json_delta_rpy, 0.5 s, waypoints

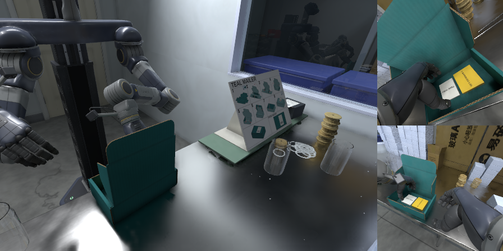R 457 -240 946, 5 50 -86, 99 9 11, 42, tips 15 18 124, 21 75 125, 4 75 125, -13 76 121, -28 78 109. L 544 -29 840, 1 0 -100, -100 -4 -1, 75, tips 15 -2 124, 21 -92 125, 4 -92 125, -13 -92 122, -27 -92 108. Base. Camera 1018 -271 1275, -63 60 -49, 67 74 5

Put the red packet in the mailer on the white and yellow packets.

{"right": {"position": {"x": -0.1, "y": -0.2, "z": -0.7}, "rotation": {"roll": 0.2, "pitch": 0.3, "yaw": 0.2}, "thumb": {"thumb_x": -0.1, "thumb_y": -0.7, "thumb_z": 0.0}, "index": {"index_x": 0.1, "index_y": 0.5, "index_z": 0.0}, "middle": {"middle_x": 0.0, "middle_y": -0.1, "middle_z": 0.2}, "ring": {"ring_x": 0.5, "ring_y": -0.5, "ring_z": -0.1}, "little": {"little_x": 0.3, "little_y": 0.5, "little_z": 0.0}}, "left": {"position": {"x": -68.8, "y": 49.4, "z": 42.9}, "rotation": {"roll": 0.2, "pitch": -7.3, "yaw": 0.0}, "thumb": {"thumb_x": 0.1, "thumb_y": -0.2, "thumb_z": 0.0}, "index": {"index_x": 0.0, "index_y": -0.3, "index_z": 0.0}, "middle": {"middle_x": 0.1, "middle_y": 0.4, "middle_z": 0.0}, "ring": {"ring_x": 0.0, "ring_y": -0.3, "ring_z": 0.0}, "little": {"little_x": -0.5, "little_y": -2.8, "little_z": -1.5}}}
